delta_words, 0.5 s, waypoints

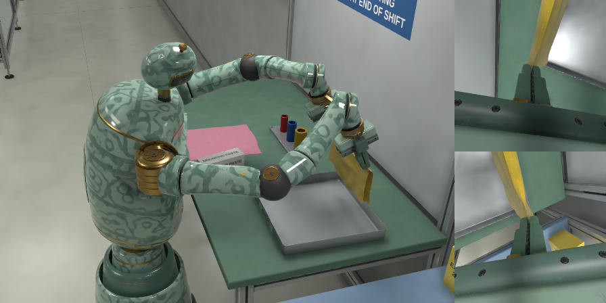R 396 800 1300, 40 91 10, 89 -41 20, 2. L 345 799 1509, 41 91 8, -88 42 -21, 2. Base. Camera 1048, 0 50 86, 100 0 0

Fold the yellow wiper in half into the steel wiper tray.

R right 0 tipaway 0 close 1 L right 0 tipaway 0 close 2
